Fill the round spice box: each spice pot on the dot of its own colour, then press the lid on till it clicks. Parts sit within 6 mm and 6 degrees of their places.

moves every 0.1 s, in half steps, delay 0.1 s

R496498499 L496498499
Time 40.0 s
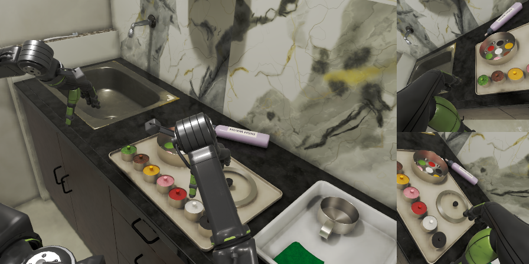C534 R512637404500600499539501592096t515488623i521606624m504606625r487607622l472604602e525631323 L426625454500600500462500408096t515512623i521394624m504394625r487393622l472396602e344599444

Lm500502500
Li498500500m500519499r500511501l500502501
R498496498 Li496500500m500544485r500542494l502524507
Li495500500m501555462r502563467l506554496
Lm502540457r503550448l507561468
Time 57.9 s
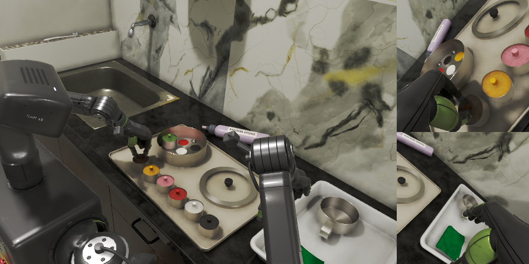C534 R553637386500600499568501573096t515488623i521606624m504606625r487607622l472604602e538631306 L462681481500600500409500459002t515467624i516443626m506457574r490460566l478461560e364635491

Lt501487496i502511496
L496500499t501488497m500500497r500500497l501500497
L496490499t501490497i502509497m500500497r500500497l501500497
L498474500500502500500t501491498m500500497
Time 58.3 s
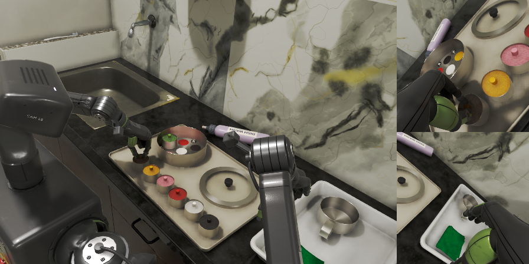C534 R553637386500600499568501573096t515488623i521606624m504606625r487607622l472604602e538631306 L461681481500600500409500459000t515465624i516443625m506457571r490460563l479461557e364635491

L504444501t501492498i501509497m500500497r500500497l500500498
L512424504500504500500i501508497m500500497r500499497l500500498e514468504
L535426509502506500500t501493498m500500497l500499498e541462508
L562442517500506500500m500500497
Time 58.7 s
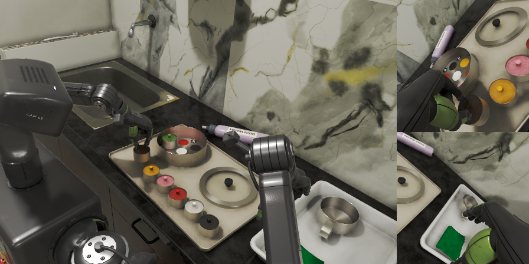C534 R553636386500600499568501573096t515488623i521606624m504606625r487607622l472604602e538631305 L463669482500600500408500461000t515465624i516443625m506456567r490460559l479461553e366632491

L580468522500506500500i501507498m500499498r499499499l500499499
L589484525500508500500
L589496525500508500500
L584500522500506498500r500499499l500499500
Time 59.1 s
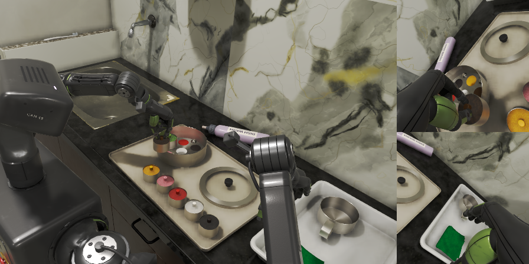C534 R553637386500600499568501573096t515488623i521606624m504606625r487607622l472604602e538631305 L482663487499600500406499466001t515465624i517443626m506456564r490459558l479460552e382627494

L564500517
L543500512502502498500
L519498507
L504498503
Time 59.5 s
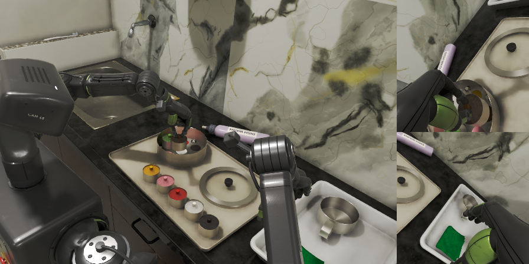C534 R553637386500600499568501573096t515488623i521606624m504606625r487607622l472604602e538631305 L495663490499600500405499469001t515465624i517443626m506456564r490458557l478459552e396628493

L496498501500500498500
hold
L498500500
L498510502
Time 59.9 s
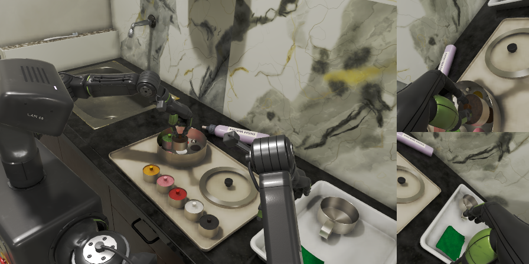C534 R553637386500600499568501573096t515488623i521606624m504606625r487607622l472604602e538631305 L495663491500600500405500469001t515465624i517443626m506456564r490458557l478459552e397628493

L497522504498500500500
L498536502e496514501
L498548502498500498500e496516501
L496552499
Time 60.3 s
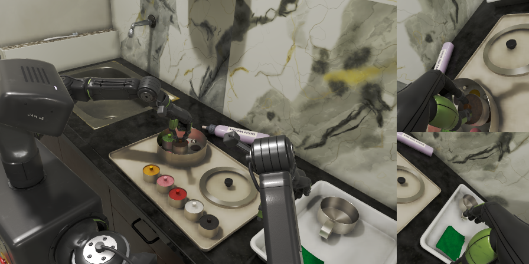C534 R553637386500600499568501573096t515488623i521606624m504606625r487607622l472604602e538631305 L495670491500600499405500469001t515465624i517443626m506456564r490458557l478459552e396630493

L496544499
L498532500
L498520500t502495498i500505498
L498510500t501498500i500502500
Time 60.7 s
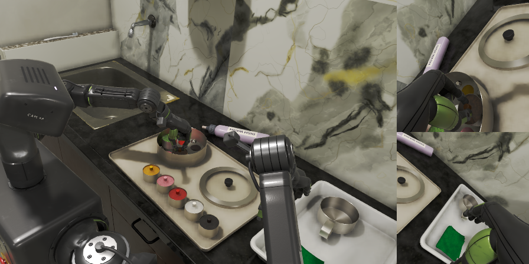C534 R553637386500600499568501573096t515488623i521606624m504606625r487607622l472604602e538631305 L495679491501600499405500469001t515465624i517443626m506456564r490458557l478459552e395634494

L498504500t500501500i500499500
Lt499503500i500497500
Lt500505500i500494500
Lt500505500i499492500m500500502r500502503l500500502
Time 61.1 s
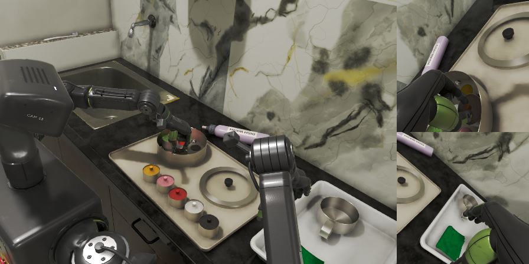C534 R553637386500600499568501573096t515488623i521606624m504606625r487607622l472604602e538631305 L495680491501600499405501469004t515468624i517442625m506455564r490458557l478459552e395635494

Lt500505500i498492500m500503504r500502506l500500503
L496498499i498494500m500501507l501502505
L496484499t500503500i498496500l501502504
L495466495t500503500i499496500m500499504r500500502
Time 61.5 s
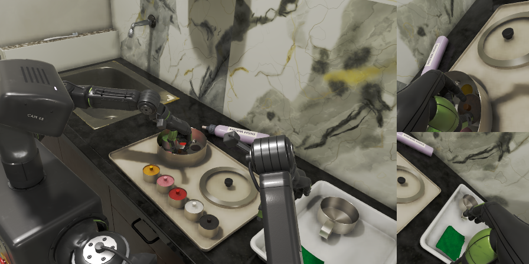C534 R553637386500600499568501573096t515488623i521606624m504606625r487607622l472604602e538631305 L495680491501600499405500469012t515473624i515434625m506457570r490460563l479460556e395635494

L477456477500502500500t501500500i500499500r500500502l500500502
L456460455t500499500i500502500m500500502r500500502l500500502
L440476441500504500500t500498500m500500502r500500502
L431494432500504502500e451492501
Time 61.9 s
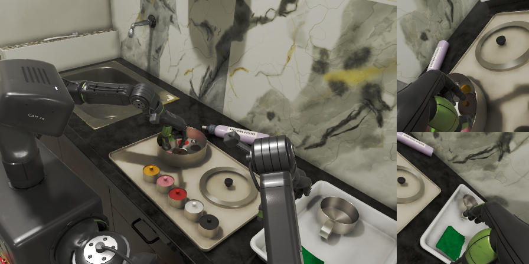C534 R553637386500600499568501573096t515488623i521606624m504606625r487607622l472604602e538631305 L489672485501600499405501470013t515473624i515433625m506457573r490460565l479461559e392632494

L429502429500504502500i500501500e454494499
L435504434500504502500e460498498
L449506446500504502500e468500499
L465504465e480500499
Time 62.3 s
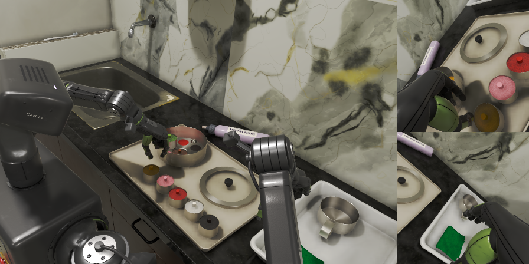C534 R553637386500600499568501573096t515488623i521606624m504606625r487607622l472604602e538631305 L475673470500600500404500473012t515472624i515434625m507457574r490460566l479461559e381631494

L480500481e492500499
Le498500500
hold
hold
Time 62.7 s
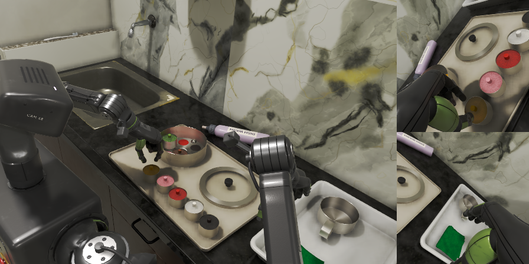C534 R553637386500600499568501573096t515488623i521606624m504606625r487607622l472604602e538631305 L472673466500600500404500473012t515472624i515434625m507457574r490460566l479461559e379631494

L500516500500502500500
L502532500500502498500t500496500i501505500
L500534500
L498530502t500496500i500505500
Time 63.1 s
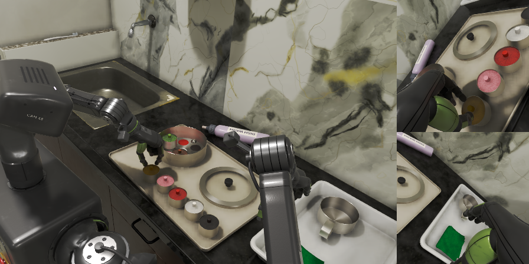C534 R553637386500600499568501573096t515488623i521606624m504606625r487607622l472604602e538631305 L472678467500600500403500474009t515470624i515436626m507457574r490460566l479461559e379633494

L498520500t500496500i500505500
L498510500t500496500i500505500
Lt500496500i501505500
Lt500501500i501506500
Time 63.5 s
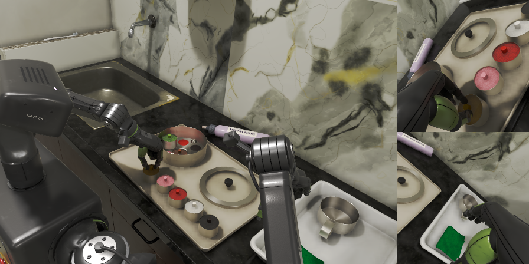C534 R553637386500600499568501573096t515488623i521606624m504606625r487607622l472604602e538631305 L472681467501600500403501474003t515467625i516441626m506457574r490460566l479461559e379635494

Li501507500
Lt500498499i501505499
Lt500493498i501507497m500500499r500500499
Lt501488497i502510496m500500497r500500497l500500497
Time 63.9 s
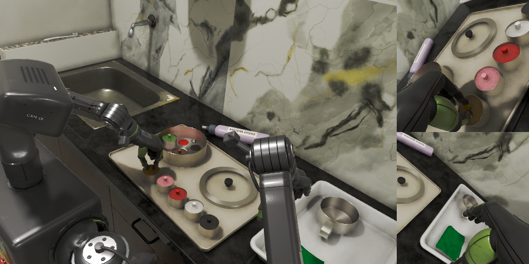C534 R553637386500600499568501573096t515488623i521606624m504606625r487607622l472604602e538631305 L473681467501600500403501474002t515468624i516444626m506457574r490460566l479461559e379636494

L494502499t501487496i502512495l501500497
L494490499t501489497i502510496m500500497r500500497
L496474499m500500497r500500497l501499498
L505446505t501491498i501509497m500500497l500500498
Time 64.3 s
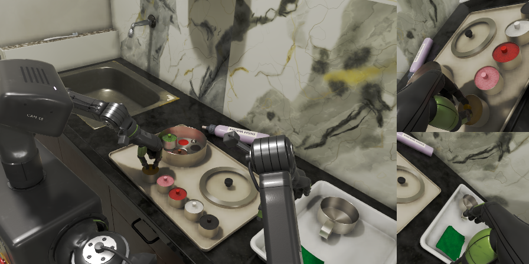C534 R553637386500600499568501573096t515488623i521606624m504606625r487607622l472604602e538631305 L472680467500600500403500474000t515466624i517444626m507457570r490460562l479461556e379635494

L514428512i501508497m500500497r500500497l500500498e518460499
L534430529502498500500m500500497r500499497l500500498
L552444546t501492498m500500497l500499498
L565466556500498500500m500500497r500499498l500499498
